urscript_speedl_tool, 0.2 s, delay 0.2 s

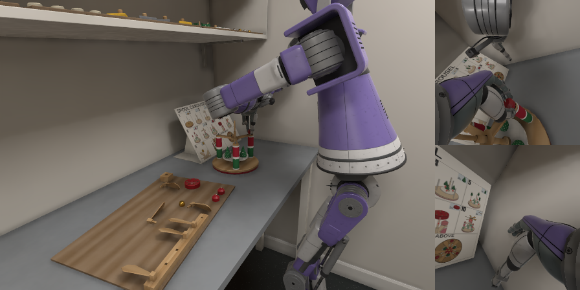R 184 328 1429, -5 91 42, -12 -42 90, 96, tips 15 -12 123, 21 106 124, 4 106 125, -13 107 122. L 146 344 1176, -1 100 3, 11 3 -99, 20, tips 16 -29 124, 24 -64 125, 6 -64 125, -10 -40 61. Base. Camera 501, -1 33 94, 100 4 0

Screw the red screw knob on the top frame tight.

speedl(in_tool([0.000, 0.000, 0.000, 0.00, 0.00, 0.00]), a=5) # right
rq_move(0) # right
set_thumb([0.000, 0.000, 0.000]) # right
set_index([0.000, 0.000, 0.000]) # right
set_middle([0.000, 0.000, 0.000]) # right
set_ring([0.000, 0.000, 0.000]) # right
speedl(in_tool([0.000, 0.000, -0.005, 0.02, 0.01, 1.44]), a=5) # left
rq_move(240) # left
set_thumb([-0.002, 0.026, 0.010]) # left
set_index([0.004, -0.015, 0.005]) # left
set_middle([-0.004, -0.011, 0.006]) # left
set_ring([0.000, -0.005, -0.007]) # left
set_base([0.000, 0.000, 0.00])
